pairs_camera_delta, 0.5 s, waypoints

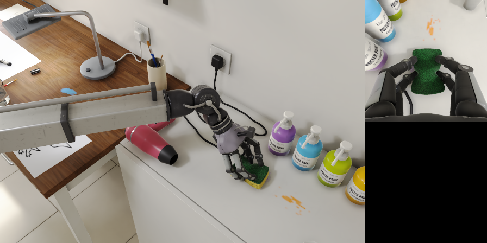R 193 133 948, 55 78 30, -54 61 -58, 36, tips 19 -25 147, 18 27 147, -18 27 147, -18 -25 147. Camera 1611, -1 -69 -73

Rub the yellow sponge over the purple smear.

position x=+36 y=+6 z=-4 rotation rx=-0.1 ry=+0.2 rz=-0.3 grip=-1 thumb thumb_x=+0 thumb_y=+0 thumb_z=+0 index index_x=+0 index_y=-1 index_z=+0 middle middle_x=+0 middle_y=-11 middle_z=-3 ring ring_x=+0 ring_y=+9 ring_z=-2
